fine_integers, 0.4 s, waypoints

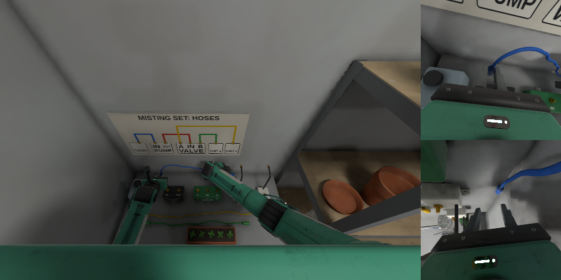R 594 -133 852, 26 -66 -70, 93 36 1, 46. L 539 263 940, 77 0 -64, 0 -100 0, 15. Base. Head 0 49. Camera 132 1 1705, 65 0 -76, 0 -100 0
59368,-13281,85197,13764,19959,-5698,4604,53861,26305,94029,28404,-45,13358,1516,0,0,0,9,8561

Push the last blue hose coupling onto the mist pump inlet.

59361,-13279,85200,13763,19958,-5699,4604,53861,26302,94036,28396,-40,13360,0,-3,-5,0,38,8561
